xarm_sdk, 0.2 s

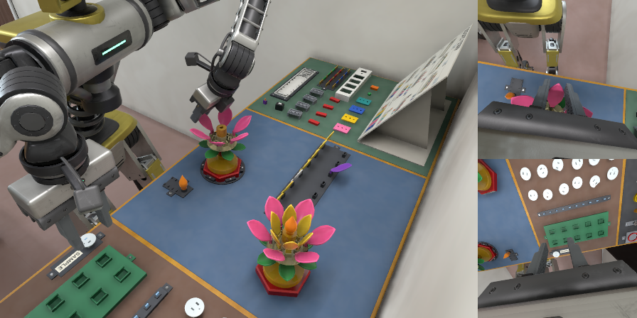R 300 -330 237, 0 0 -100, -21 -98 0, 38. L 242 106 150, -53 12 -84, 24 97 -2, 29. Base. Camera 607 -522 633, -28 69 -66, 92 39 1
right.set_servo_cartesian([299.9, -329.8, 236.8, -180.0, 0.1, -12.2])
right.set_gripper_position(297)
left.set_servo_cartesian([242.4, 105.9, 150.4, -178.9, -32.7, 165.3])
left.set_gripper_position(226)
base.move(0.0, 0.0, 0.0)

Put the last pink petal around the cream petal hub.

left.set_servo_cartesian([242.4, 105.9, 157.4, -178.9, -32.7, 164.9])
left.set_gripper_position(341)
